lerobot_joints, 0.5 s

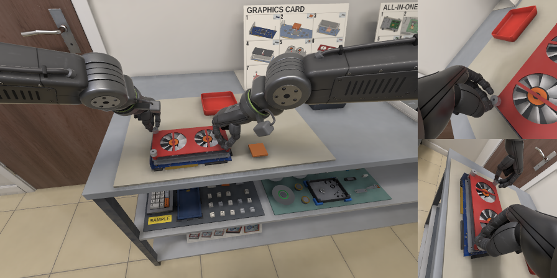R joints 130 49 -122 125 100 -42 18, 434 -92 65, -2 -3 -100, 59 81 -3, 0, tips 22 34 103, 19 42 105, 6 44 104, -8 34 50, -18 33 45. L joints 132 33 -127 114 82 -50 70, 514 89 65, -2 0 -100, -97 23 2, 0, tips 9 -37 102, 19 -57 104, 4 -43 105, -8 -33 50, -18 -33 45. Torso joints 533. Base. Camera 133 -8 386, 70 -10 -70, -14 -99 0
{"right_j1.pos": 130.4, "right_j2.pos": 48.8, "right_j3.pos": -122.3, "right_j4.pos": 125.0, "right_j5.pos": 100.4, "right_j6.pos": -41.9, "right_j7.pos": 18.2, "right_grip.pos": 0, "right_thumb_x.pos": 22.0, "right_thumb_y.pos": 33.8, "right_thumb_z.pos": 102.7, "right_index_x.pos": 19.4, "right_index_y.pos": 41.6, "right_index_z.pos": 104.6, "right_middle_x.pos": 5.6, "right_middle_y.pos": 43.6, "right_middle_z.pos": 104.1, "right_ring_x.pos": -8.2, "right_ring_y.pos": 33.7, "right_ring_z.pos": 49.7, "right_little_x.pos": -17.7, "right_little_y.pos": 33.3, "right_little_z.pos": 45.0, "left_j1.pos": 131.6, "left_j2.pos": 33.4, "left_j3.pos": -126.5, "left_j4.pos": 114.4, "left_j5.pos": 82.3, "left_j6.pos": -49.8, "left_j7.pos": 70.1, "left_grip.pos": 0, "left_thumb_x.pos": 9.1, "left_thumb_y.pos": -36.7, "left_thumb_z.pos": 102.5, "left_index_x.pos": 19.1, "left_index_y.pos": -56.7, "left_index_z.pos": 104.4, "left_middle_x.pos": 4.4, "left_middle_y.pos": -42.8, "left_middle_z.pos": 105.1, "left_ring_x.pos": -8.2, "left_ring_y.pos": -33.4, "left_ring_z.pos": 50.0, "left_little_x.pos": -17.7, "left_little_y.pos": -32.9, "left_little_z.pos": 45.3, "t1.pos": 533.4, "forward.pos": 0.0, "left.pos": 0.0, "turn_left.pos": 0.0}

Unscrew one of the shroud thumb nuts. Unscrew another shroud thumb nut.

{"right_j1.pos": 108.4, "right_j2.pos": 43.0, "right_j3.pos": -102.5, "right_j4.pos": 99.6, "right_j5.pos": 137.3, "right_j6.pos": -72.1, "right_j7.pos": -68.1, "right_grip.pos": 0, "right_thumb_x.pos": 15.3, "right_thumb_y.pos": 43.0, "right_thumb_z.pos": 99.6, "right_index_x.pos": 18.2, "right_index_y.pos": 34.9, "right_index_z.pos": 102.9, "right_middle_x.pos": 4.8, "right_middle_y.pos": 39.0, "right_middle_z.pos": 101.8, "right_ring_x.pos": -8.2, "right_ring_y.pos": 34.7, "right_ring_z.pos": 48.1, "right_little_x.pos": -17.9, "right_little_y.pos": 34.3, "right_little_z.pos": 43.6, "left_j1.pos": 133.8, "left_j2.pos": 9.9, "left_j3.pos": -130.5, "left_j4.pos": 100.9, "left_j5.pos": 99.1, "left_j6.pos": -78.2, "left_j7.pos": 125.2, "left_grip.pos": 1, "left_thumb_x.pos": 13.7, "left_thumb_y.pos": -31.5, "left_thumb_z.pos": 103.8, "left_index_x.pos": 20.1, "left_index_y.pos": -49.7, "left_index_z.pos": 104.8, "left_middle_x.pos": 4.7, "left_middle_y.pos": -46.9, "left_middle_z.pos": 105.5, "left_ring_x.pos": -8.2, "left_ring_y.pos": -33.4, "left_ring_z.pos": 55.4, "left_little_x.pos": -17.7, "left_little_y.pos": -32.9, "left_little_z.pos": 49.8, "t1.pos": 533.5, "forward.pos": -0.4, "left.pos": -0.2, "turn_left.pos": 0.0}
